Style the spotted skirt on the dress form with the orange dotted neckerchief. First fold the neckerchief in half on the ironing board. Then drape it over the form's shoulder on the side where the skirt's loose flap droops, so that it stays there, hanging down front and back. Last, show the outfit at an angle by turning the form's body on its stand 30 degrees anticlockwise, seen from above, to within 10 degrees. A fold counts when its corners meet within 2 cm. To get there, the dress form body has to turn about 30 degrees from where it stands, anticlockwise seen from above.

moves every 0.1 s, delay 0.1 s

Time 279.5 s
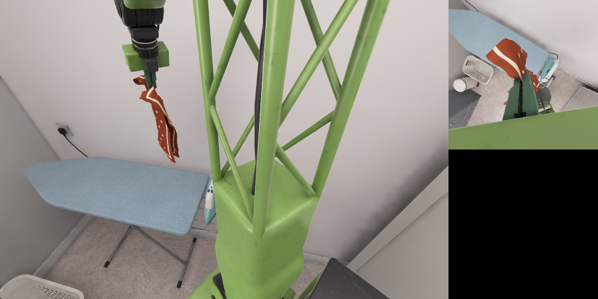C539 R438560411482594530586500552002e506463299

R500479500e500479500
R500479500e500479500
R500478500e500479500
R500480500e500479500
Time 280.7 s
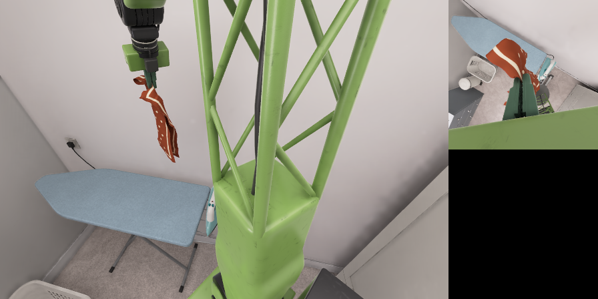C539 R438560411482594530586500552002e506463299

R500479500e500479500
R500480500e500479500
R500480500e500479500
R500480500e500479500
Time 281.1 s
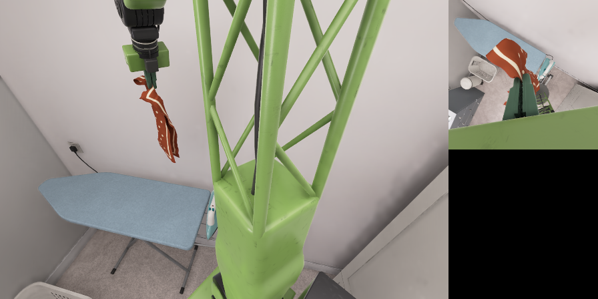C539 R438561411482594530586500552002e506463299

R500482500e499479501
R500486500e499481502
R500489500e499486501
R500492500e500492500
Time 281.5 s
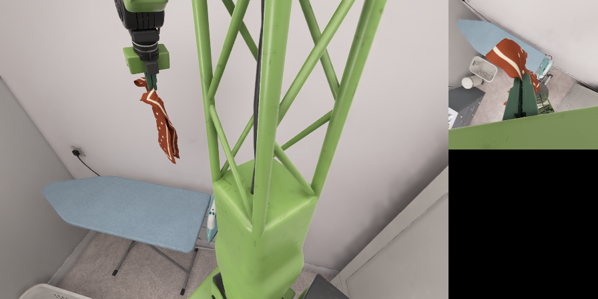C539 R438562410482594530586500552002e506463299

R500495500e500496500
hold
hold
hold
hold
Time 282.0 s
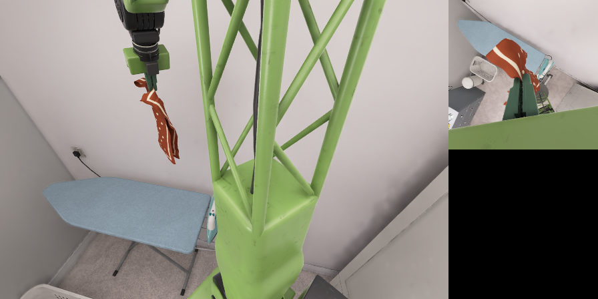C539 R438562411482594530586500552002e506462299

B499501499
B498504496
B495508492
B492512488
B490516483
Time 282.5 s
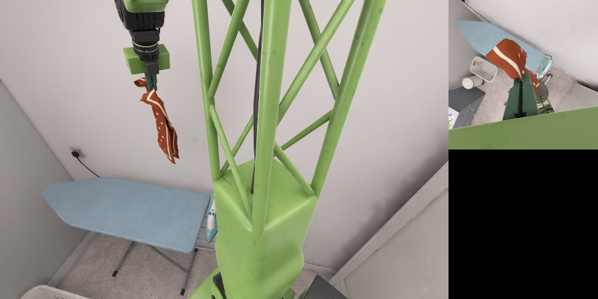C539 R438562410482594529586500552002e506462299

B486520479
B483524475
B481528471
B477531468
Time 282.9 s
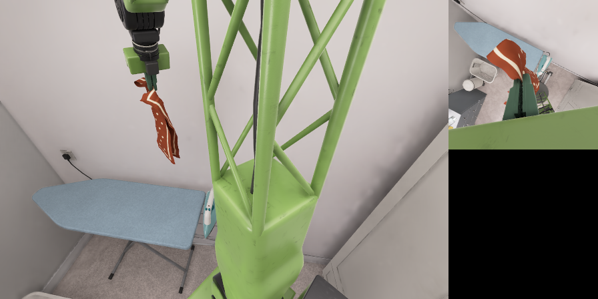C539 R438562410482594529586500552002e506462299

B473534465
B470537461
B466540458
B462541455
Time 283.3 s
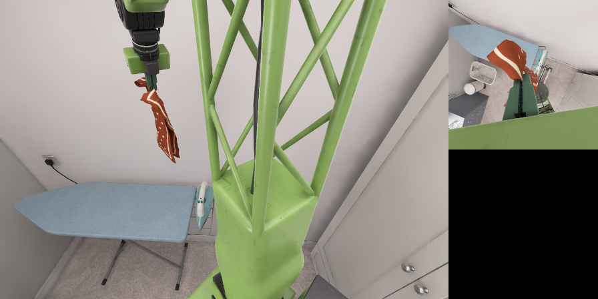C539 R438562411482594529585500552002e506462299

B458542453
B454544450
B450544449
B446544447
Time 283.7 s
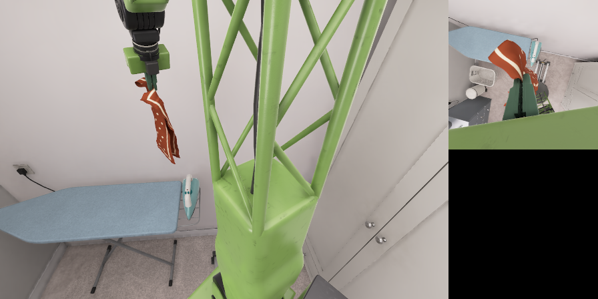C539 R438562410482594529585500552002e506462299

B443543446
B440541445
B438539445
B436537444
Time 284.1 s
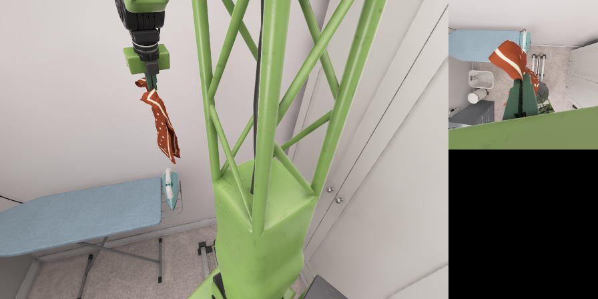C539 R438562411482594529585500552002e506462299

B435534444
B434530444
B434527445
B435524447
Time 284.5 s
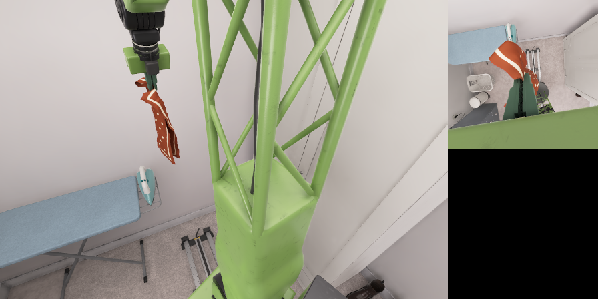C539 R438562411482594530585500552002e506462299

B436521448
B437517450
B440513452
B443511454
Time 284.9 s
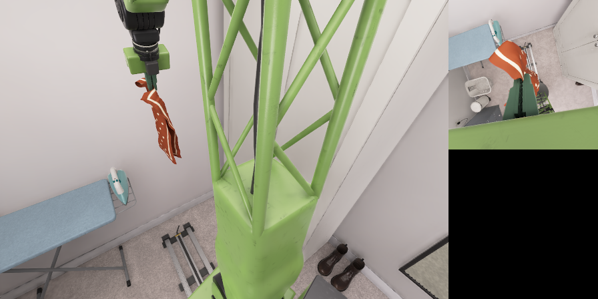C539 R438562411482594530585500552002e506462299

B447509456
B451506460
B455504463
B459503466
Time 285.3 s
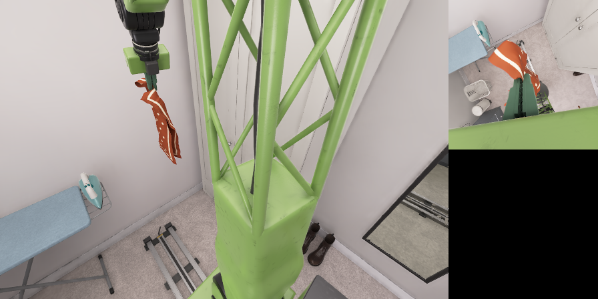C539 R438562411482594530585500552002e506462299

B464501469
B469500473
B473499477
B478499482
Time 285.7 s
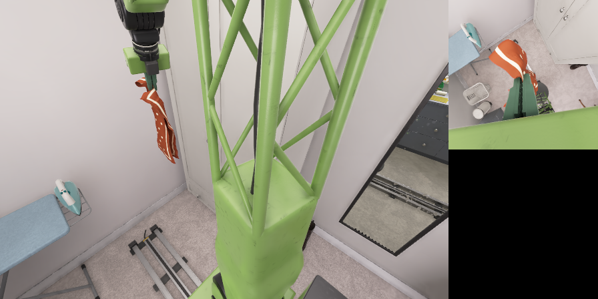C539 R438562410482594530586500552002e506462299

B483500486
B489499490
B493499494
B497500497
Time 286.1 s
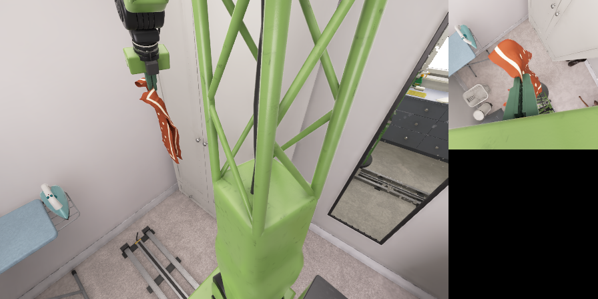C539 R438562411482594530586500552002e506462300

B499500496
B499500492
B498500486
B496499480
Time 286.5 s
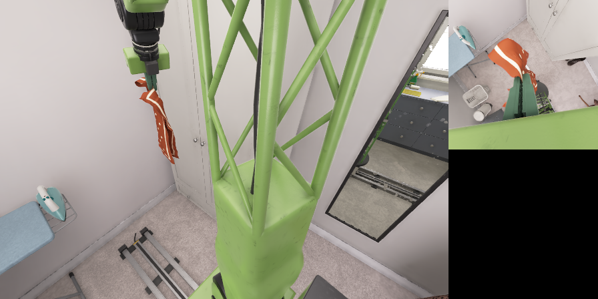C539 R438562410482594530586500552002e506462299

B494499475
B493500470
B492499465
B491498460
